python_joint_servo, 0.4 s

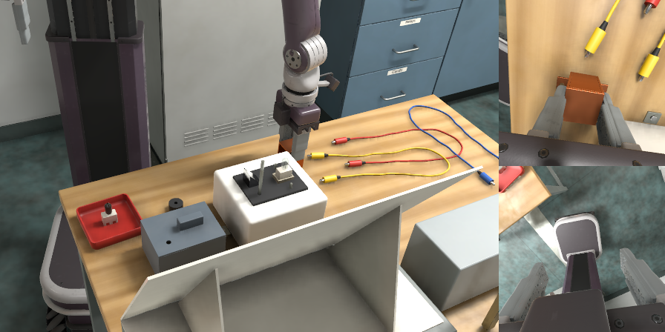R joints -19 11 27 116 0 27 19, 349 -85 291, -1 0 -100, 0 -100 0, 94. L joints 43 57 37 70 -1 16 -110, 352 463 46, 0 0 -100, 92 38 0, 40. Torso joints 906. Camera 1278 253 777, -76 10 -64, 8 99 7
right.servo_j([-0.338, 0.187, 0.464, 2.021, 0.008, 0.478, 0.331])
right.gripper.move(0.094)
left.servo_j([0.752, 0.997, 0.642, 1.222, -0.009, 0.276, -1.922])
left.gripper.move(0.040)
torso.move(0.906)

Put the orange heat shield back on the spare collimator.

right.servo_j([-0.337, 0.186, 0.465, 2.022, 0.008, 0.477, 0.329])
left.servo_j([0.744, 0.838, 0.645, 1.330, -0.008, 0.324, -1.914])
left.gripper.move(0.035)
